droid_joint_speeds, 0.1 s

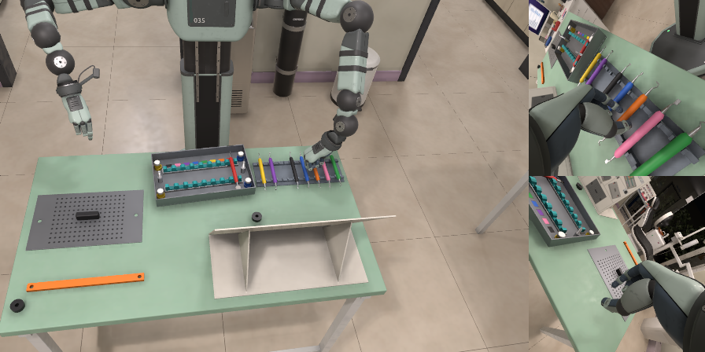R joints 158 102 25 120 60 10 -90, 414 -368 141, 0 0 -100, 94 33 0, 13, tips 12 21 104, 12 58 106, 5 37 62, -8 33 55. L joints 108 38 19 82 11 -35 -123, 479 314 30, -1 24 -97, -1 97 24, 9, tips 12 -24 105, 13 -54 106, 5 -36 62, -8 -34 55. Torso joints 833. Base. Camera 1339 -84 1048, -62 17 -77, 14 98 11

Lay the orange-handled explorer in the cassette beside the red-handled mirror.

[0.00, 0.00, 0.00, 0.00, 0.00, 0.00, 0.00, 0.84, 0.000, 0.000, 0.000, 0.000, 0.000, 0.000, 0.000, 0.000, 0.000, 0.000, 0.000, 0.000, -0.07, -0.01, 0.01, -0.05, -0.03, 0.01, 0.00, 0.89, 0.000, 0.000, 0.000, 0.000, 0.000, 0.000, 0.000, 0.000, 0.000, 0.000, 0.000, 0.000, 0.000, 0.000, 0.000, 0.00]
